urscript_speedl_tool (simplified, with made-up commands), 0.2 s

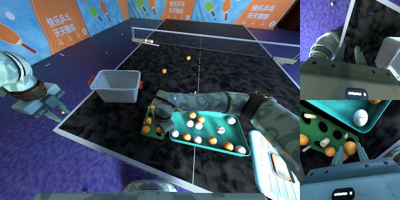R 52 473 211, 1 100 0, 48 0 -88, 38. L -348 341 208, 0 100 0, 22 0 97, 30. Base. Head 0 50. Camera 1300, 0 77 64, 100 0 0

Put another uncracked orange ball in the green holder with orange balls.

right: speedl(in_tool([-0.007, -0.003, 0.117, 0.00, 0.00, 0.00]), a=5)
right: rq_move(170)
left: speedl(in_tool([0.000, 0.000, 0.000, 0.00, 0.00, 0.00]), a=5)
left: rq_move(186)
set_base([0.000, 0.000, 0.00])
set_head([0.00, 0.00])
